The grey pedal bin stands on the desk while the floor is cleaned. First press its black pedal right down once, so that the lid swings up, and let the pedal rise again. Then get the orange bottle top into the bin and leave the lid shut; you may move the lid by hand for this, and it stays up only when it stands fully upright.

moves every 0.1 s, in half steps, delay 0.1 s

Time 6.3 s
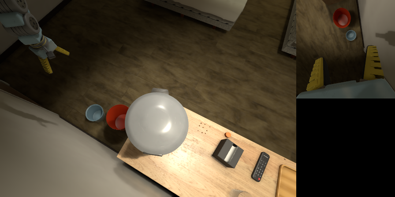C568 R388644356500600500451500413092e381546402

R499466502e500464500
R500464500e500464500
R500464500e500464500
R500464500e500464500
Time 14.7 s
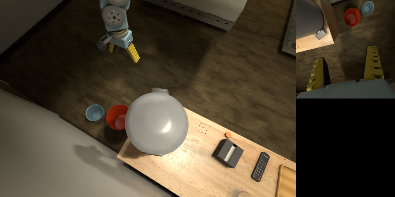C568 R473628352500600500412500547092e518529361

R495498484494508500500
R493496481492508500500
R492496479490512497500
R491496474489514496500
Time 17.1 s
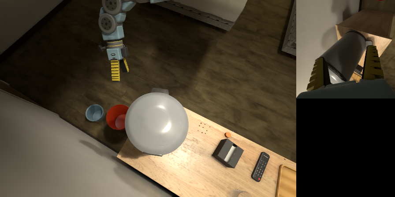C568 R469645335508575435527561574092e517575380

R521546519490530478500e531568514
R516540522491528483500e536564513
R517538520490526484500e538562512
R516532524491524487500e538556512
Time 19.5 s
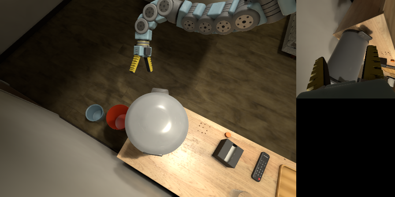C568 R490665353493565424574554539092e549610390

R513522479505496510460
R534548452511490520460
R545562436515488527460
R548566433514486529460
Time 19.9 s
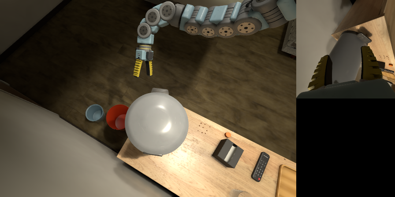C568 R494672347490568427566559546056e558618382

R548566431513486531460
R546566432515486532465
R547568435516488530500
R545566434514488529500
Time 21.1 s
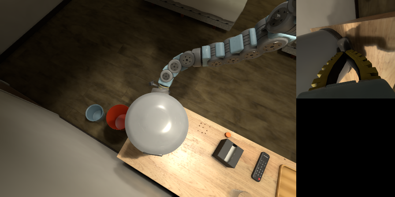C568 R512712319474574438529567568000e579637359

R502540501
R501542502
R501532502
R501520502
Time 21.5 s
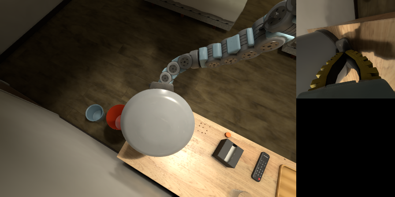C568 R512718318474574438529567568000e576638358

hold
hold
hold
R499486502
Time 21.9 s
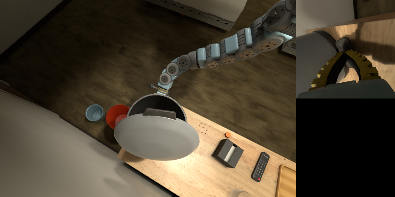C568 R512719318474574439529567569000e576638358

R499466502
R501456498
R500452500
R501436511
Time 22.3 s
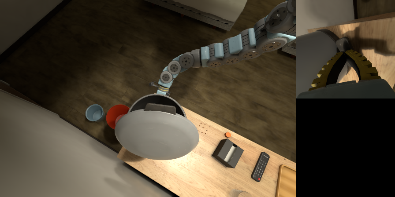C568 R512712319474575439529566569000e581637360

R504418522498498501540
R502404528496498501540
R499396525493500502540
R502396520489500503540
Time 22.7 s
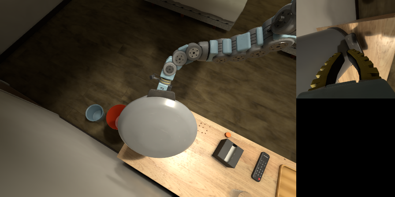C568 R513693324473575439528567569029e588633365

R500394513484498505540
R496390507479498506521
R497388503477498506500
R497390503477498506500
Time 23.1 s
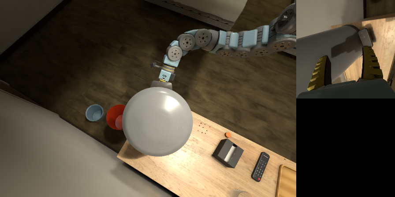C568 R513669326469566432525575561080e591628369

R495388503479498508500
R495388503479498508500e490482514
R498396501479498506500e489480530
R497436503e492486527
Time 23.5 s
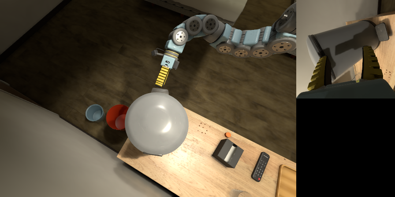C568 R513644327466554423520584550080e590624373

R499478502494498500500e494496513
hold
hold
R495492469
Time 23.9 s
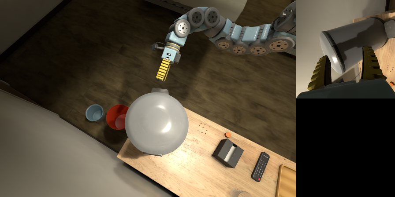C568 R513639327466550420519586547080e589624375

R490484436
R490480422
R492478431
R494464452
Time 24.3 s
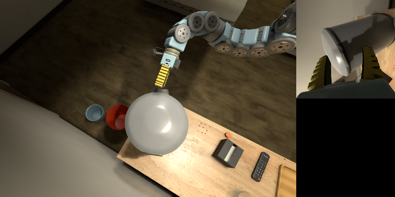C568 R511636314467550420520586547080e586623366

R497448476498500501500
R498428487493500502500e482480497
R497412482490500505500e477474514
R497402470486498506500e474474504
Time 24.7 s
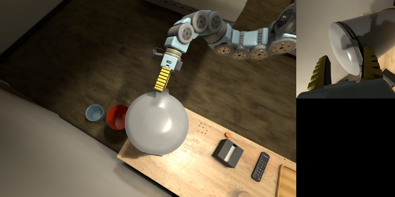C568 R510623309466548419519588544081e582618366

R496402459484498505500e470478489
R494402450484500505500e470476495
R497406449484500505500e469474493
R495408442483498507500e470478474
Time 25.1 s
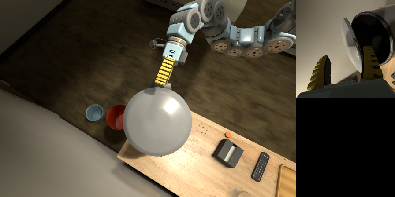C568 R509602300464539415515592536080e575612364

R494412438483500507500e470480462
R494418431481500507500
R494426425481500507500
R492434418483500507500
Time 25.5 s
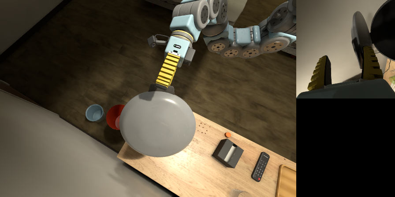C568 R508583286463527411510596525080e567608354

R491444412484500505500
R491454407484500505500
R489462405483502507500e488496442
R490476411486502506500e493500448
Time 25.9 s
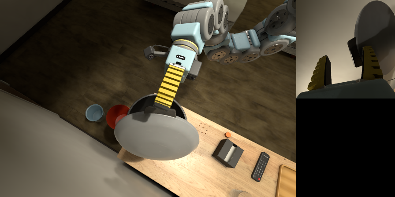C568 R506571266463515408506599514080e562605341

R492488422488502507500e498504451
R494494431488502505500
R495498440491502503500
R496502465495502503500
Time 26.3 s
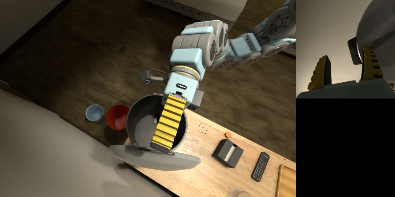C568 R504568249462505408502600505080e561605330

R499502491
hold
hold
hold
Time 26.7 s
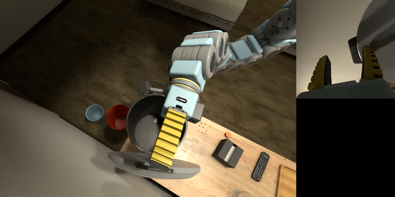C568 R503568246462504408501600504080e562606329

hold
R506484544
R512472585499500502482
R524492593503496505500
R539520572506494506500e527516563
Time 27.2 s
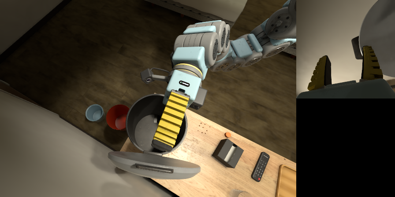C568 R505564258461503408500600504074e564606338

R549552538511492512500e542528548
R554580500514488515500e552536528
R558594482514488515500e559538520
R558592480514490515500e557534519
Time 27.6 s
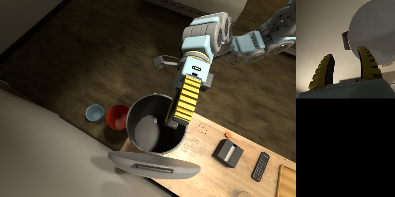C568 R517577264466508406491599512063e575613346

R560592481515490513500
R562590481517488513500
R562588481519488514500
R562588481517490513500
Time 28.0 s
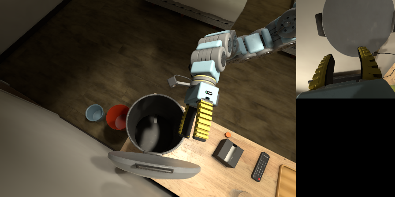C568 R530597259473516405478595522063e587619350

R565586480519490514500e540512525
R566586482519490514500e538510526
R565584484518490516500e535508523
R569586486521490515500e532508520
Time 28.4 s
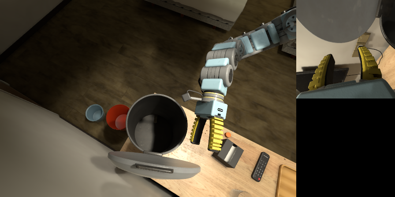C568 R544616255477526406466588533063e596622355

R571584488521490515500e530506518
R570582490523490515500e528506513
R569582494523490513500
R572582497523488513500
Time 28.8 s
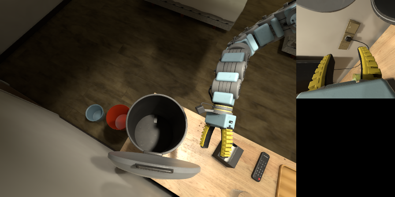C568 R560635252480539410453577543063e603624358

R573580499524488516500
R575580502527488514500
R575580508527488514500
R572578511527488514500
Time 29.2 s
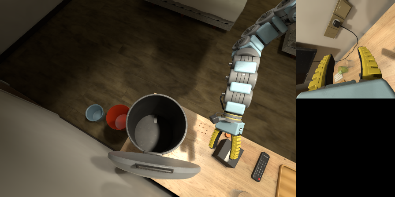C568 R576653252483553417441562552063e612627357

R574576516529488515500
R575574523529486515500
R576574532529486515500
R575572535531486516500
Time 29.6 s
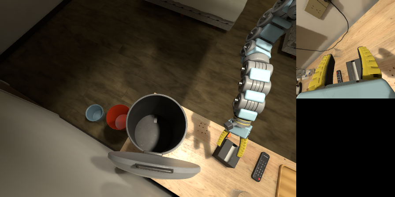C568 R593671256483567428429543557063e624630357

R573568541531486514500
R569564548531486514500
R569562556533484514500
R569560561533484514500e532498512
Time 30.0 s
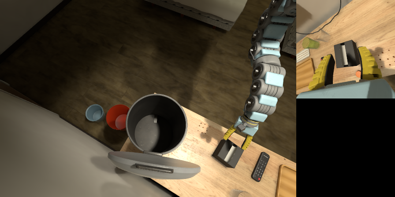C568 R609685266482580444420521556063e634630359

R566558566531486514500
R560552564530486511500
R538530541521490506500
hold
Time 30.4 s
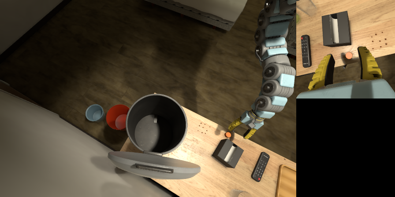C568 R623697280479589460413501549063e640630362

hold
hold
R501500498
hold
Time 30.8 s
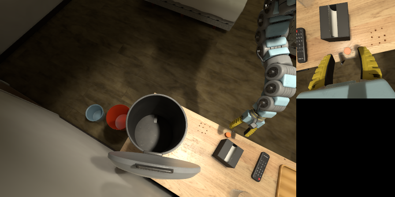C568 R623697280479590462412500548063e640630361

R499516498503500497500
R496548493510500495500
R495568490515502492500
R497572491517502491500
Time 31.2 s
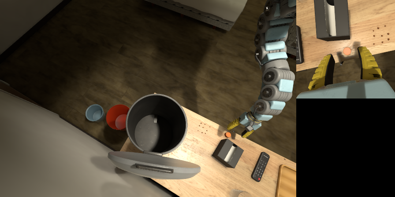C568 R622707278482593468413500549063e638634355

R495562494515500492500
R495544494508500494500
R496536499506500495500
R500536500
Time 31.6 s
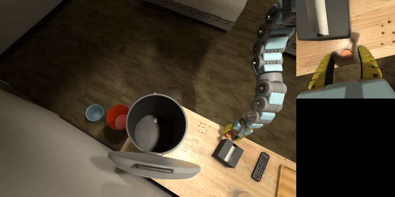C568 R621719278486596475413500549063e635638347

R499524496501500498500
R500510500
hold
hold
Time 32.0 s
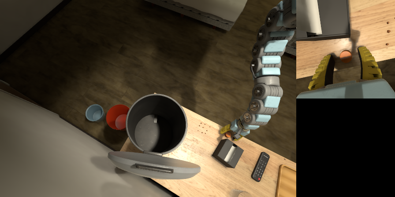C568 R621722277486596476413500549063e635639346

R500500500500500500460
R500500500500500500460
R500500500500500500460
R498500499500500500460
R500500500500500500471
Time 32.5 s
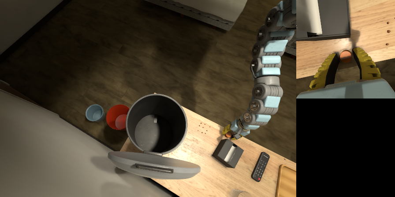C568 R621722277486596476413500549028e635639346

hold
R500504500
hold
hold
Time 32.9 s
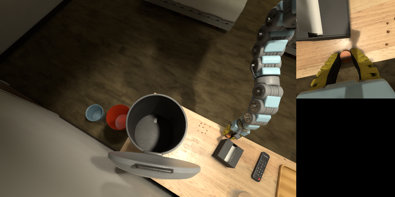C568 R621722277487596476413500549025e635639346

R501466502495498503500
R503426505490498505500
R504406507483500509500e518468558
R503400509477502514500e523464570
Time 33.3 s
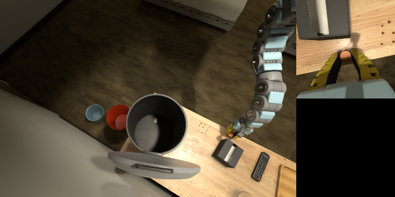C568 R622711278484594470412501548025e637634354

R493400517472504517500
R477408522469506513500
R448442526475512507500
R424482531485518502500
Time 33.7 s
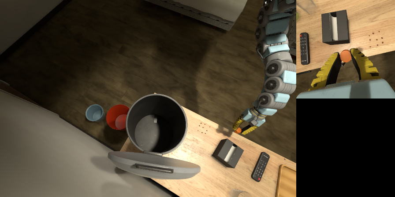C568 R619690282475585453414503551025e640626370

R421498526489518496500
R432504525494516494500
R439506523495514494500
R441506524495514494500
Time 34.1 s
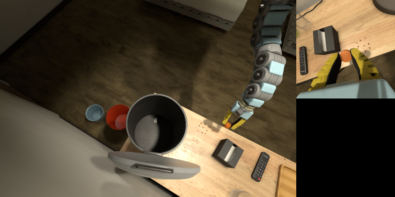C568 R603689287472582451421509561025e632627375

R440504526496514493500e454494520
R441502524496514493500e450488518
R441500524496514493500
R437496527496516493500
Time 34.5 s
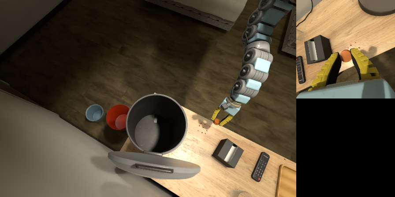C568 R590690293471583451429516569025e621625379

R432492530496516493500
R432490531495518490500
R427486532495520490500
R424480537495520490500
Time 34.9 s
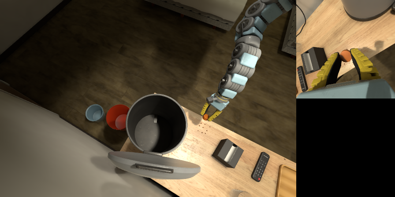C568 R575688300471583452440524576025e611618383

R421472541495520488500
R418462542493524488500
R417454538491524487500e473460515
R426452538493522488500e490476512
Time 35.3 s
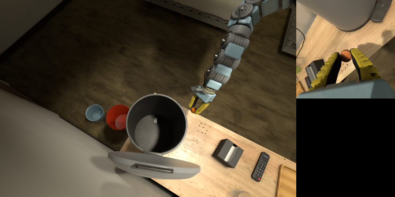C568 R557681309471584453456532584025e600606387

R429448533493522489500e498494506
R435444528493522489500e507514496
R438440525493520488500e507528485
R439432521491520487500e487524481
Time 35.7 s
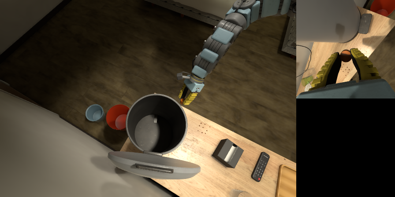C568 R542669317471584454474540588025e600607387

R434420518491520487500e460504486
R436412512492522485500e441490488
R438408504493522483500e431486487
R442406493491522483500e422482482
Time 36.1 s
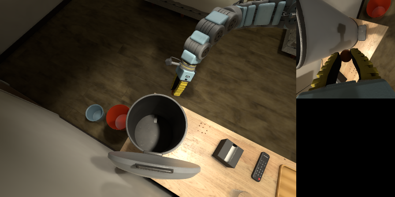C568 R528651321472584453494547588025e590605385

R445406483491522483500e414474480
R450408464493520483500e408450487
R456412447493520483500e404432487
R461422428493518483500e408434472
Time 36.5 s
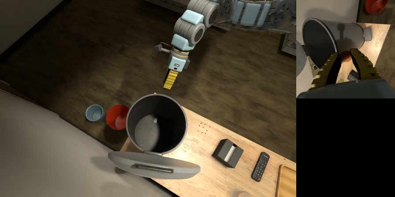C568 R517631317475584452514552584025e570595383

R467440415492516485500e419452450
R472474408493514488500e438474437
R476520409499510491500e458500426
R478558422502506494500e477522426
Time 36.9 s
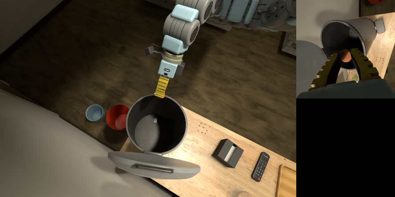C568 R509622299480585451530553579025e555589369

R481582438505504497500
R483596453508502500500
R484598455508500500500
R485600460508502500500
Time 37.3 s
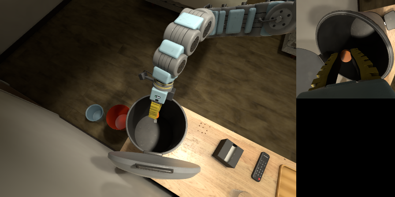C568 R504640285483587454534549580025e553597355

R485602460508502500500
R485602460508500502500
R487602460508500502527
R492576472508502502500
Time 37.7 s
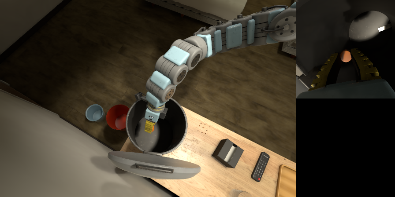C568 R500662276485590458535544583025e552606339

R499534489
hold
hold
hold
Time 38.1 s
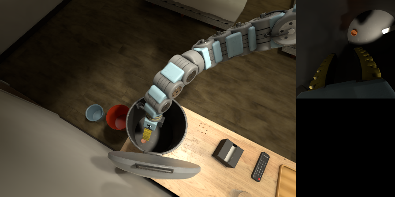C568 R500669273484591461535542583045e553608337

R500502500
hold
hold
R507458519499496504500
R514414536496492507500
